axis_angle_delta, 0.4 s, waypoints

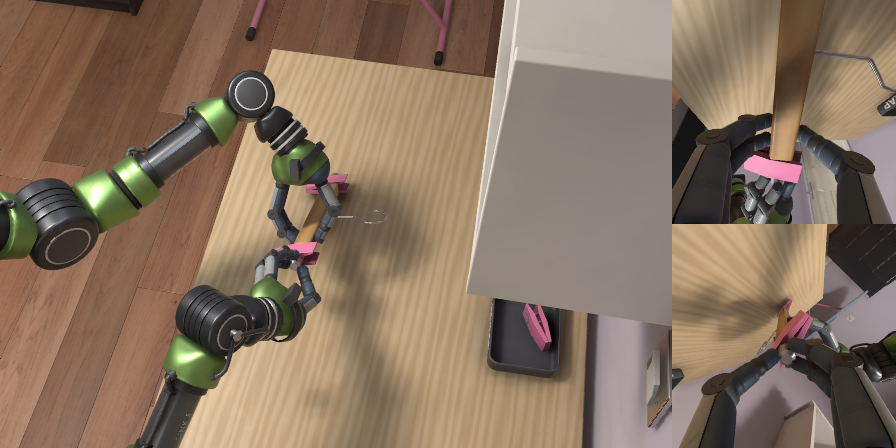R 609 -31 163, 71 54 -45, -27 80 53, 9, tips 0 -13 145, 12 13 146, -12 13 146. L 675 23 129, -33 -48 -81, 68 -72 15, 22, tips 0 20 145, 12 -18 146, -12 -19 146. Base. Camera 206 -619 1308, 36 44 -82, 76 -65 -1

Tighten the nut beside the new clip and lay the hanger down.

right position: -0.3 0.2 -0.1; rotation: 0.71 0.55 -0.45 57.9; gripper: 0.0; thumb: 0.0 0.8 -0.3; index: 0.0 -0.8 -0.3; middle: 0.0 -0.6 -0.2
left position: 0.0 0.0 0.0; gripper: 0.7; thumb: 0.0 -2.1 -0.9; index: 0.0 2.0 -0.8; middle: 0.0 1.7 -0.7
base: 0.0 0.0 0.0
